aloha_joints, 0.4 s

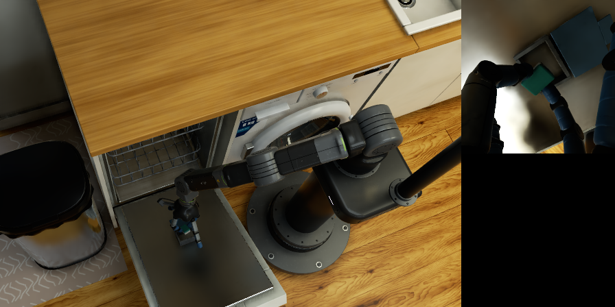R joints 6 106 -25 49 -99 -46 -78, 535 -81 364, 15 36 -92, -97 -14 -21, 22, tips 0 -19 146, 103 0 138, 0 19 146, -102 0 139. Camera 798 360 2298, -26 -31 -91, -91 39 13
[0.098, 1.857, -0.442, 0.863, -1.736, -0.795, -1.353, 0.15, 0.000, -0.019, 0.146, 0.103, 0.000, 0.138, 0.000, 0.019, 0.146, -0.102, 0.000, 0.139]

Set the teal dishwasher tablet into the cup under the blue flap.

[0.123, 1.930, -0.449, 0.757, -1.738, -0.799, -1.286, 0.05, 0.000, -0.015, 0.145, 0.108, 0.000, 0.135, 0.000, 0.014, 0.144, -0.107, 0.000, 0.135]
